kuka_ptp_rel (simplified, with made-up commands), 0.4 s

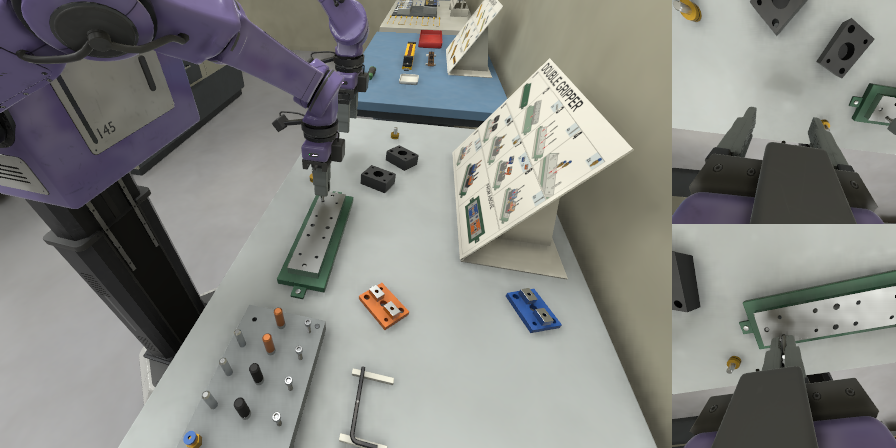R joints 118 -13 53 82 -31 -67 89, 428 114 68, 0 0 -100, 3 -100 0, 8. L joints 157 7 -13 119 9 -42 -2, 427 343 122, 0 0 -100, 0 -100 0, 76. Torso joints 773. Base. Camera 606 -409 471, -20 71 -68, 96 27 0

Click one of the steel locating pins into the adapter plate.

R: PTP_REL {A1 -1.39, A2 -0.84, A3 -1.21, A4 -0.61, A5 -0.91, A6 1.54, A7 -0.45}
R: GRIP(0.0)
L: PTP_REL {A1 -0.14, A2 0.04, A3 0.01, A4 -0.17, A5 0.02, A6 -0.07, A7 0.01}
